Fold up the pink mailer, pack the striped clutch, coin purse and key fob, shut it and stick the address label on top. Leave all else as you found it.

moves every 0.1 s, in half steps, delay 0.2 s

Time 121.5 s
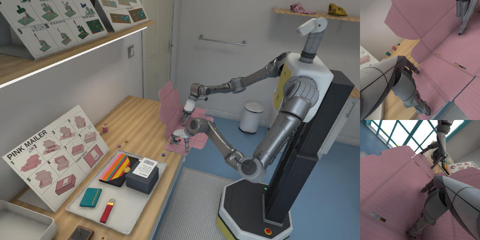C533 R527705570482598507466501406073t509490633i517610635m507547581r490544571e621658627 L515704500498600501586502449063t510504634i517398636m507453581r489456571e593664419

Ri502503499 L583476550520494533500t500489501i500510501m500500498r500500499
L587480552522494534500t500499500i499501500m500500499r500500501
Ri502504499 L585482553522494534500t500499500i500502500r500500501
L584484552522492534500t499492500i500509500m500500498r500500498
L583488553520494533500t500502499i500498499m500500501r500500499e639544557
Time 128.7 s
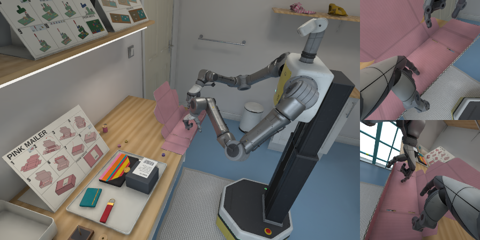C533 R538684587495599487429487431040t513513629i516591633m507547581r490544571e637657639 L539700539537593495575467443055t511498633i516402635m507453580r489456571e586673458

R513498512475538490500t500501499i500497498 Li501476495
R508502519479536494500i500499499 Li500476494
R502506527484532500500t499500503i500499500m500500499e540532476
R500508531486530502500t500504502i501494498m500500498r500500498 Li500475492
R502506530486530502500t500501499i500500499m500500499r499500500
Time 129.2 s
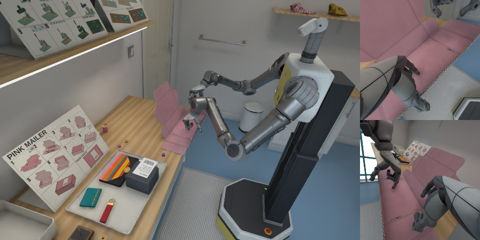C533 R541683590494594466409481464030t514518623i516582624m507547581r490544571e648665636 L539700539537593495575467443056t510500634i516401637m507453580r489456571e586673458

R503506531486532502500t500504498i500497499 Li501474492
R502508530486532502500t500499498i499503501m500500501r500500501
R502508530487530500500 Li501474493
R502508530484530500500 Li501473493
R499510530484530500500i500501500 Lt500499500
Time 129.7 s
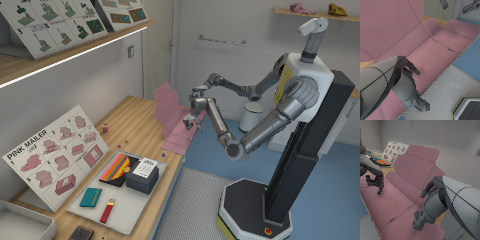C533 R542684598481588456403477495026t515521623i517579623m507547580r489544571e658673629 L539700539537593495575467443057t510500634i516401635m507453580r489456571e587673458

R491518529487526500500
R466542532489510496500 Li501472490
R442564534491496492500 Lt500499500
R429572537492492491500 Li501472489
R434566528493492492500 Li501473489
